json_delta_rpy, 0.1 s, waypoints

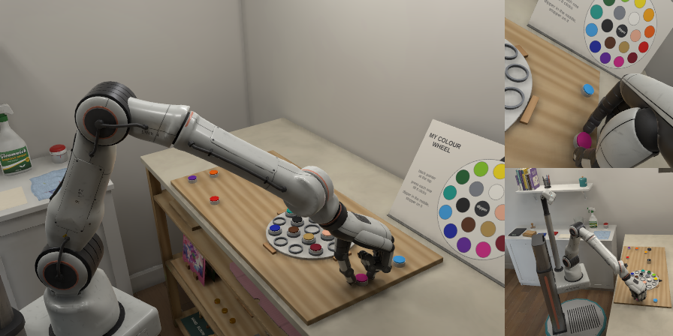R 466 -493 39, 0 0 -100, 78 -62 0, 13, tips 21 42 177, 22 89 178, 9 62 105, -14 57 93, -30 56 84. Base. Camera -442 -905 805, 71 55 -44, 58 -81 -7

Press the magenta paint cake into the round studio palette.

{"arm": {"position": {"x": 0.7, "y": 2.8, "z": 14.4}, "rotation": {"roll": -0.1, "pitch": -0.1, "yaw": 0.3}, "grip": 0.00, "thumb": {"thumb_x": 1.0, "thumb_y": 10.7, "thumb_z": -2.8}, "index": {"index_x": 1.6, "index_y": -9.0, "index_z": -2.6}, "middle": {"middle_x": 0.1, "middle_y": 0.1, "middle_z": -6.7}, "ring": {"ring_x": -0.5, "ring_y": 0.0, "ring_z": -5.8}, "little": {"little_x": 1.2, "little_y": 1.1, "little_z": -5.7}}}
